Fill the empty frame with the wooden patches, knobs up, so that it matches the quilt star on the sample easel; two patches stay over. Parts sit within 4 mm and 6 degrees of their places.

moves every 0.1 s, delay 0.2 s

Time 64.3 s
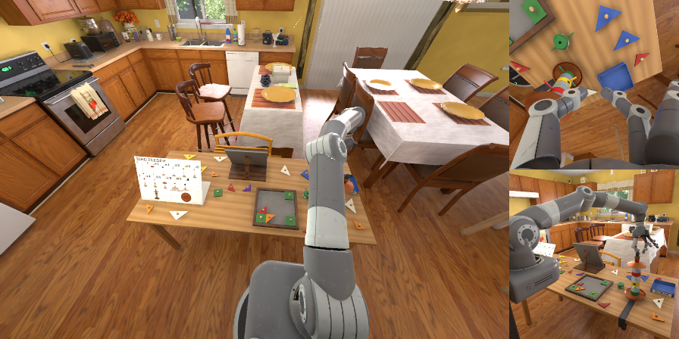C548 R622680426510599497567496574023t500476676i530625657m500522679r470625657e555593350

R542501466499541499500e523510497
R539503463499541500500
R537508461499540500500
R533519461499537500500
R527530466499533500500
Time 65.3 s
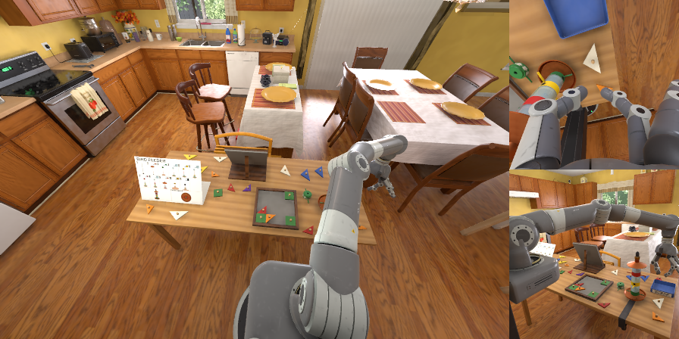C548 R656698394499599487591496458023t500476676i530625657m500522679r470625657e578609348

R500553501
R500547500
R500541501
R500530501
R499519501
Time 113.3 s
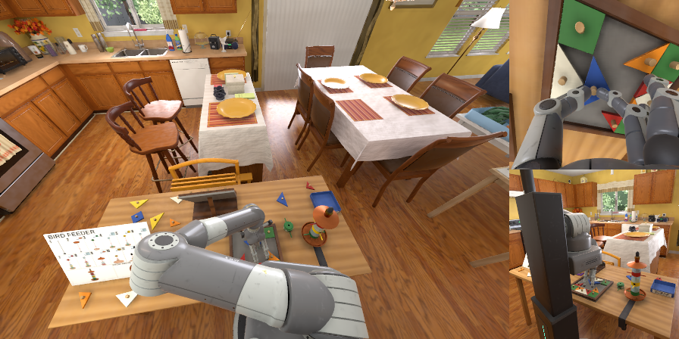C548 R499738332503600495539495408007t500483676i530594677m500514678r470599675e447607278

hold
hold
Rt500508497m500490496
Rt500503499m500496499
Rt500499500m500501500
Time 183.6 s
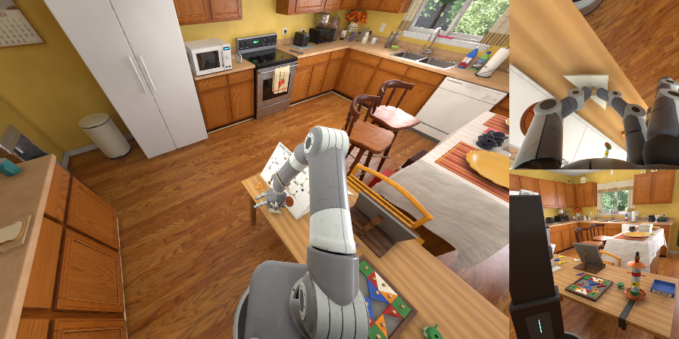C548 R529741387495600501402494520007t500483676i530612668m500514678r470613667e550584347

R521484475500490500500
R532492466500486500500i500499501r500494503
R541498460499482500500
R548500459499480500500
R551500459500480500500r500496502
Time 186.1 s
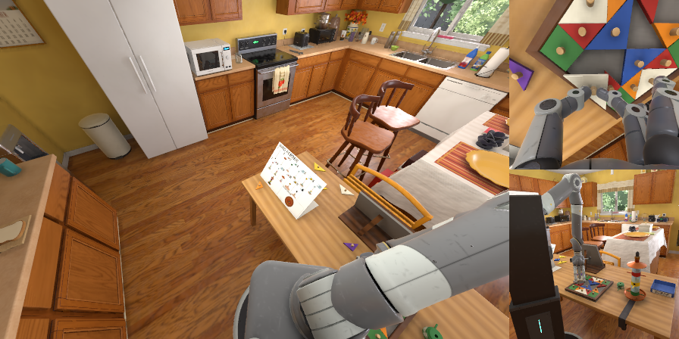C548 R619734292498600494470494405007t500483676i530608670m500514678r470595676e616567284

R500501500
R500507500500499500500
R500512501500498500500
R500512501500498500500e495511530
R500509501e490508535
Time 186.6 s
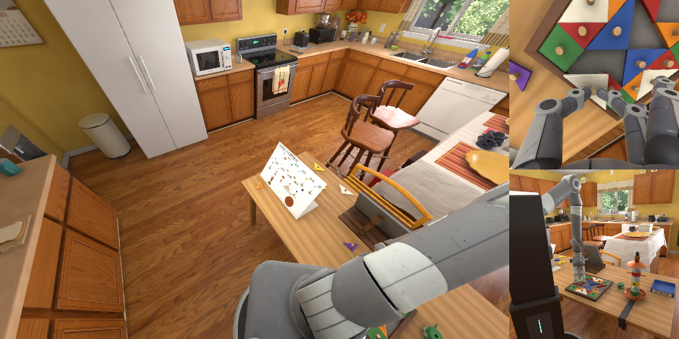C548 R619737292498600494471494405007t500483676i530608670m500514678r470595676e616568287

R499507500e488508534
R500505500e488508530
R501505500e491507523
R501505500e495507515
hold
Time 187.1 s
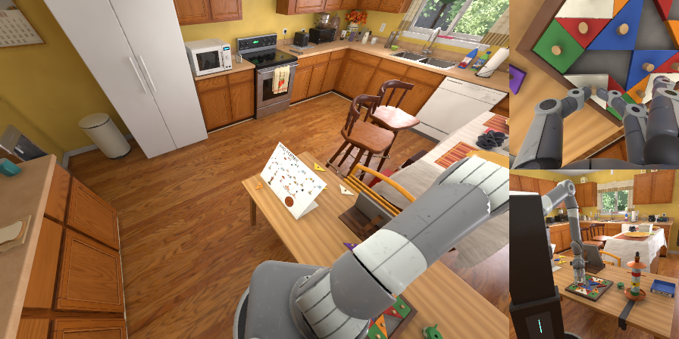C548 R619741292498600494472494404007t500483676i530608670m500514678r470595676e612574303

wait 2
Rt500508497m500487495r500499500
Rt500503499m500495498r500499500
Rt500499500m500501500r500501500
Rt500498500m500502500r500501500
Rt500496500m500503500
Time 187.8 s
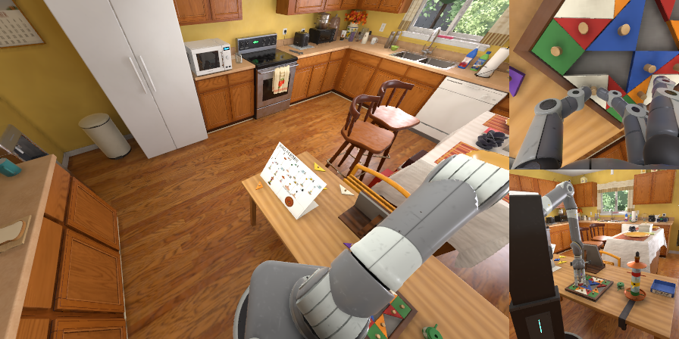C548 R619742292498600494472494404008t500483676i530608670m500514679r470594676e610576307

Rt500495500m500504500
Rt500495500i500508494m500504499r500514492
Rt500495500i500509494r500517491
Rt500496500i500509493r500517490
Rt500496500i500508493r500515489
R500499501t500494500i500505496m500502500r500512490
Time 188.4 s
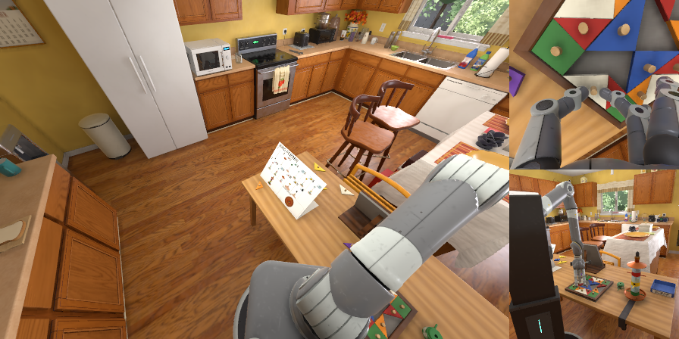C548 R619742292498600494472494404019t500478676i530613666m500520678r470606670e610575307

R500494501t500494501i500505496r500509492e497494497
R500487500t500496501i500505496r500505496e492488499
R500478500t500501500i500505495r500503498
R499471500t500503500i500505496
R499462500i500505496
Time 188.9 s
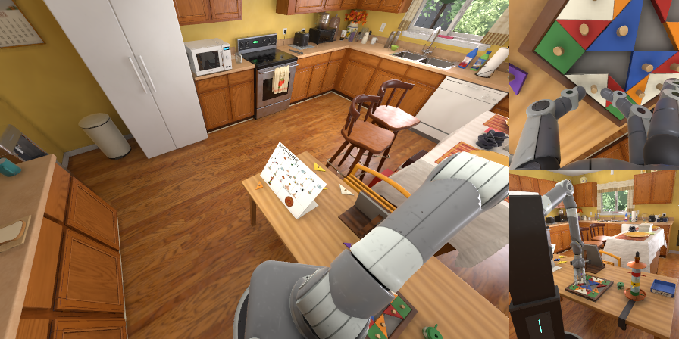C548 R619739292498600494472494404026t500472676i530620661m500522678r470623658e609573306

R499453500500501500500
R499450504500506500500i500503497
R499453510499513501500t500501500
R500457515499519501500
R500464520499524500500
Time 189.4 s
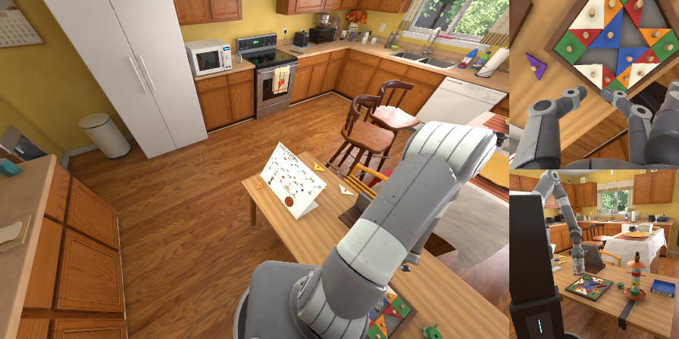C548 R619717293499600495468495405024t500475676i530625657m500522678r470625657e586557313

R500470523500528500500
R500473525500530500500
R500476527500533501500
R500478530500535501500
R499480530500535500500
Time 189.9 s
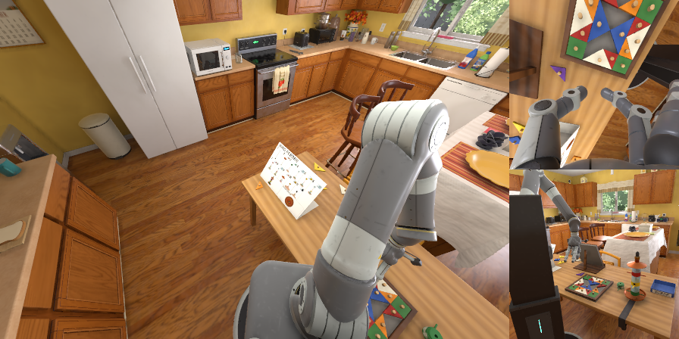C548 R619699302496600496433495426023t500476676i530625657m500522678r470625657e564549317

R499481532500536500500
R499482534500538500500
R500484536500539500500
R499486538501539500500
R498489539501539500500
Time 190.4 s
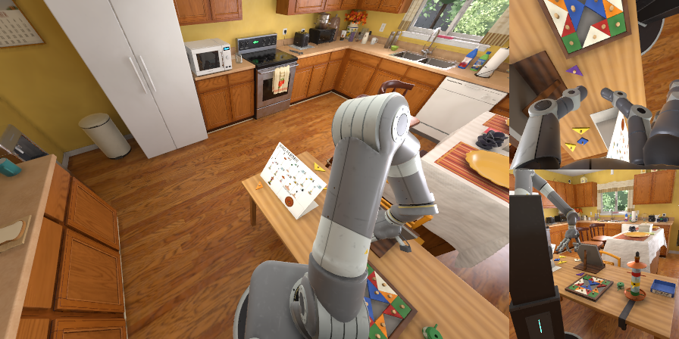C548 R618686320494600499400494492023t500476676i530625657m500522678r470625657e551549321

R498494541501539500500
R498497543500539501500
R498499545500538501500
R498500547501536500500
R497500550501535500500
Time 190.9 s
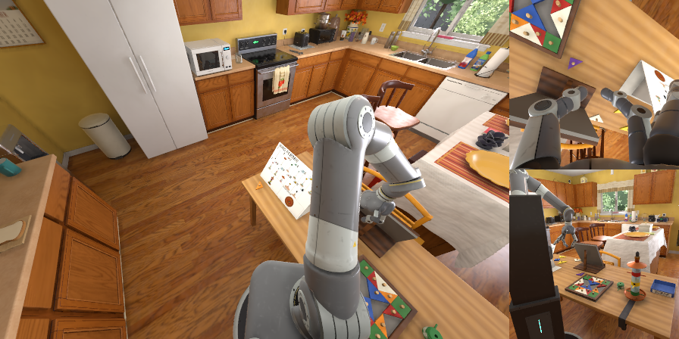C548 R617681343495600503422494563023t500476676i530625657m500522678r470625657e542554327

R497500556501534500500e484528522
R498503560501531500500e481539528
R496510565501526500500e490540526
R497517565501520500500e502536522
R498526563501514500500
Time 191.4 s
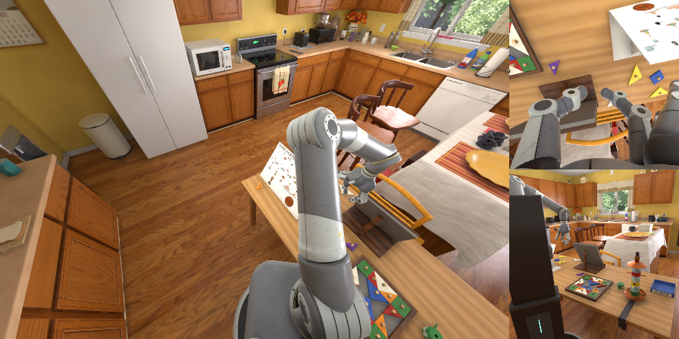C548 R616681372499600506477494597023t500476676i530625657m500522678r470625657e534568339

R498534560501509500500
R498541558501505500500
R498544556
R499548552
R499551546502499499500
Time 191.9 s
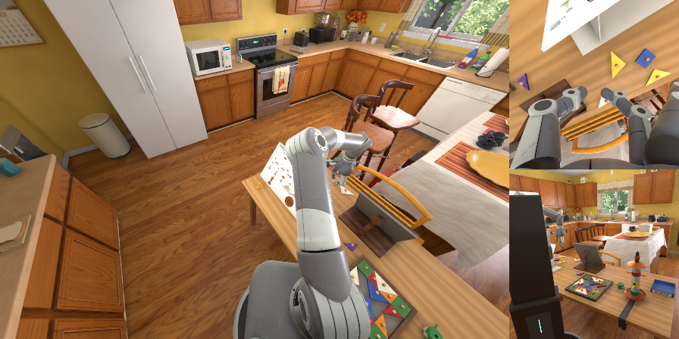C548 R615694403500600504502496600023t500476676i530625657m500522678r470625657e540591350

R500553535502498499500
R500551523
R501547511503499500500
R502540504
R502528500
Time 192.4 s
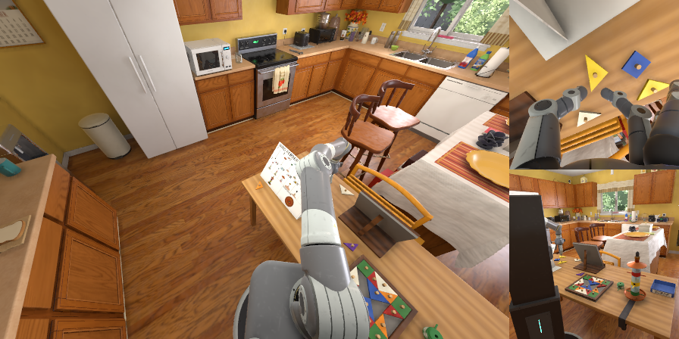C548 R613724428500600504501496600023t500476676i530625657m500522678r470625657e553619355

R502517500
R501507500
hold
hold
R500500500
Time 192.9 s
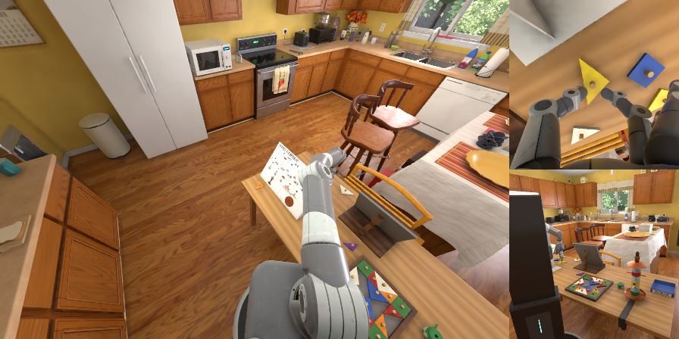C548 R614738429500600506501494600023t500476676i530625657m500522678r470625657e557629355

R500502500
R500508499
R500513499
R500513500
R500510500t500504500m500495500
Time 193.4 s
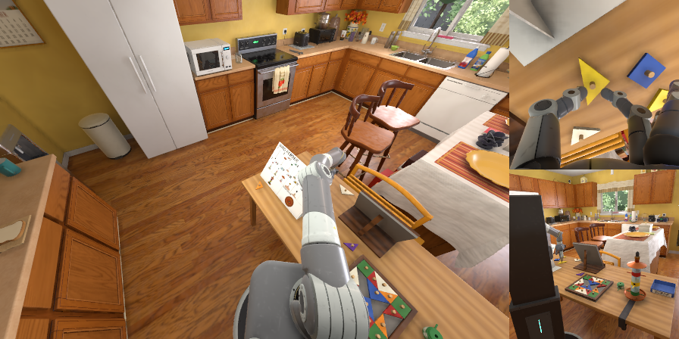C548 R614739429500600506500494600023t500476676i530625657m500522678r470625657e557630355

R500506500
R500504500t500504500
Rt500504500m500495500
Rt500504500m500495500
Rt500504500m500495500
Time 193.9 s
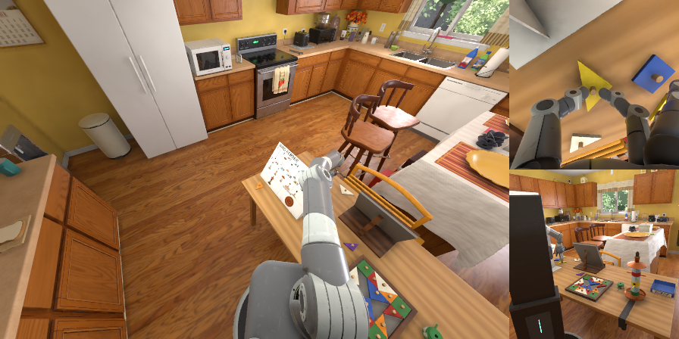C548 R613744429500600506500494600016t500479676i530625657m500518678r470625657e558634354

Rt500501500m500497499
Rt500505498i500496504m500492496r500497502
Ri500493506m500491496r500494505
R500499500t500508497i500493506m500489496r500493506
R500494500t500508497i500492506m500489496r500492506
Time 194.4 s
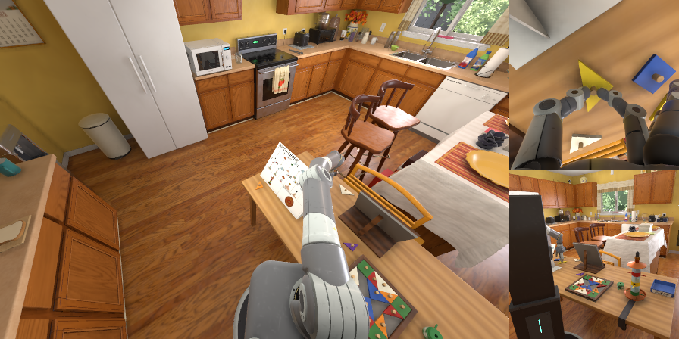C548 R613744429500600506500494600009t500482676i530624657m500514678r470624658e558634354

R500486500t500509497i500492506m500488496r500492506
R500474500i500492506m500487495r500492506
R500464500t500510496i500492505m500485494r500492505
R499455500t500510496i500492505r500492505
R500449499i500493504r500492505
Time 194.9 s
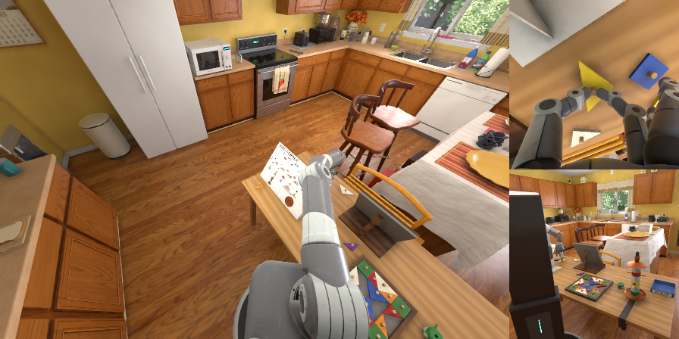C548 R614738429500600506501494600008t500483676i530612667m500514678r470613667e556629355

R501443497i500492504r500492505
R502439491
R503439479499499500500i500494503
R505440467499498500500i500494503
R507444457499497500500
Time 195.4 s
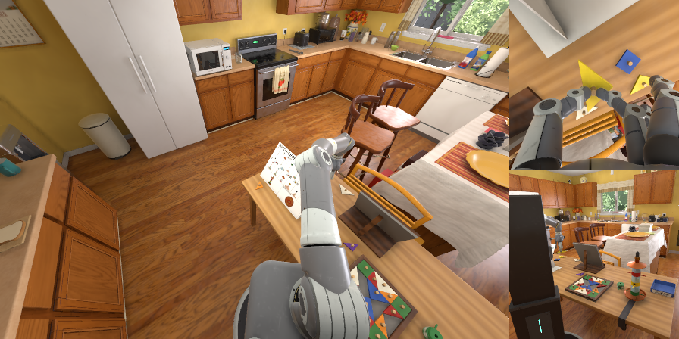C548 R614710427500600507500493600007t500483675i530600674m500514678r470601674e549608354

R508449450499496501500
R509454446498496501500
R509457443498496500500
R509461441498496500500
R509465438498496500500
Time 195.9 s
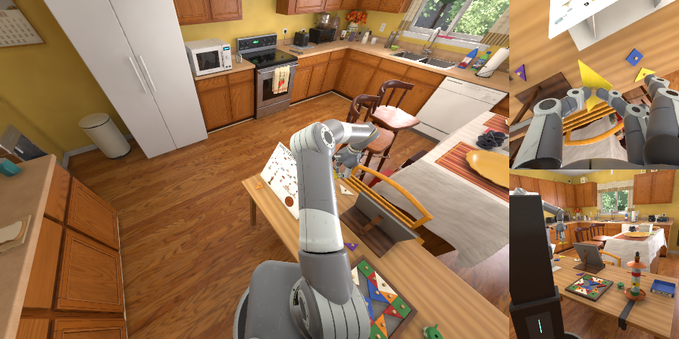C548 R617680403500600507495493600007t500483675i530595676m500514678r470599675e540580346

R510474435499496500500e493471479
R511482433499496500500
R511491432498496500500
R511497432498495501500
R511500431498496501500
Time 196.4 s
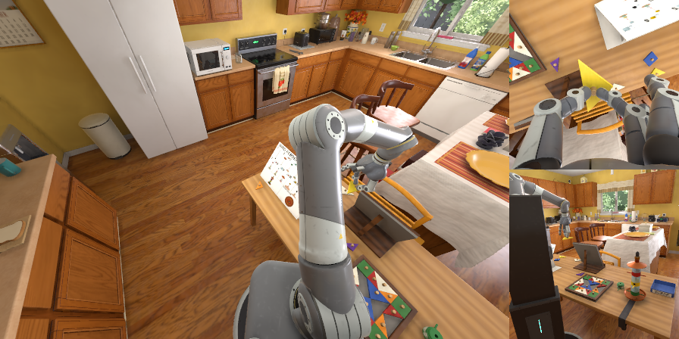C548 R622664369500600508487492599007t500483675i530595676m500514678r470599675e535561333

R511500431499496500500
R511501432499495499500
R511503433499496500500
R511512433498496500500
R511521434498496500500
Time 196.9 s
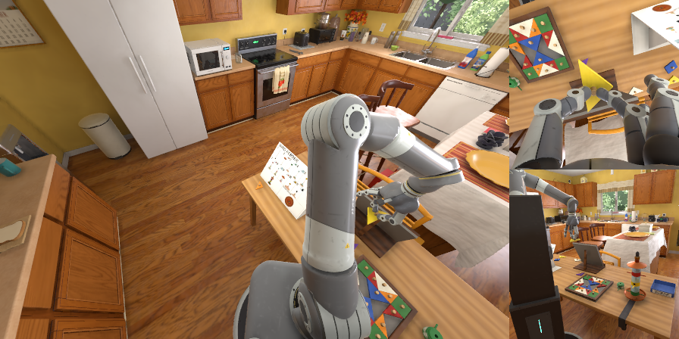C548 R628663332499600507478493597007t500483675i530595676m500514678r470599675e539552325

R510530437499496500500
R509536440499496499500e544511504
R509540443499496499500e548516505
R508542447499497499500e553520501
R508544449499497499500e556524497
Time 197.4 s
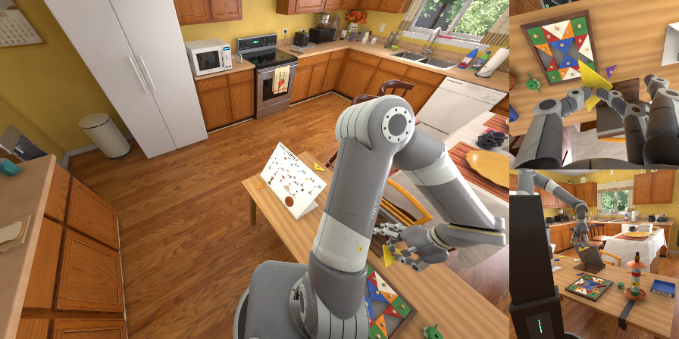C548 R633676297498600507470493595007t500483675i530595676m500514678r470599675e558552323

R507546450499497499500e558528494
R506550456500497500500e559534491
R505554463500498500500e556539490
R504555475499499499500e546541492
R502553487e535538495
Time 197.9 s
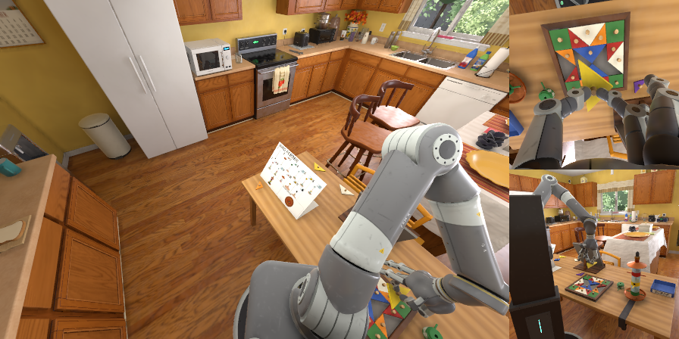C548 R637702269497600506464493593007t500483675i530595676m500514678r470599675e591567321

R500547496e526537497
R500540500e518531500
R501529501e512523500
R500518501e507515500
R500508500
